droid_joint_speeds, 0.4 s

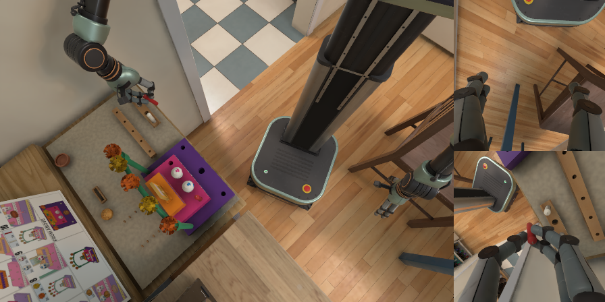R joints -31 63 81 78 -66 38, 230 -552 922, -15 18 -97, 59 -77 -24, 2, tips 0 -10 145, 12 10 147, -12 7 147. L joints -7 6 28 -2 -24 2, 144 333 625, -3 12 -99, -100 1 4, 126, tips 0 75 145, 12 -74 147, -12 -74 147. Torso joints 930. Base. Camera 471 -112 1592, -25 -18 -95, -41 91 -7

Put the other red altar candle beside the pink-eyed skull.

[0.45, -0.52, 0.34, -0.70, -0.52, 0.48, 1.00, 0.000, 0.000, 0.000, 0.000, 0.000, 0.000, 0.000, 0.000, 0.000, 0.00, 0.00, 0.00, 0.00, 0.00, 0.00, 0.00, 0.000, 0.000, 0.000, 0.000, 0.000, 0.000, 0.000, 0.000, 0.000, 0.000, 0.000, 0.000, 0.000]
